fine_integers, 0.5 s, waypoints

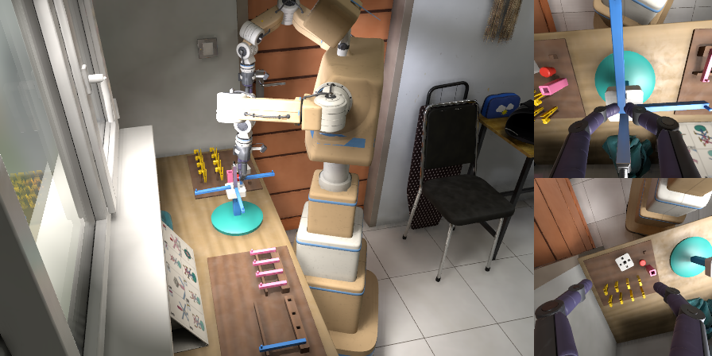R 406 -241 349, 0 1 -100, -12 99 1, 90, tips 0 -53 146, 0 53 147. L 353 97 206, 9 1 -100, -43 90 -3, 5, tips 0 9 145, 0 -12 146. Base. Camera -56 1467 1177, 18 -80 -57, -98 -22 -1
40630,-24130,34915,-1944,31347,94,8995,0,-5348,14604,0,5307,14663,35315,9697,20571,-6736,29709,-103,478,0,928,14488,0,-1210,14584,0,0,0

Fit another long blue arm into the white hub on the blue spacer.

40624,-24130,34915,-1945,31347,91,9058,0,-5395,14611,0,5317,14666,35098,9878,19398,-6952,29704,-301,0,0,-1881,12785,0,3183,11289,4,-4,0
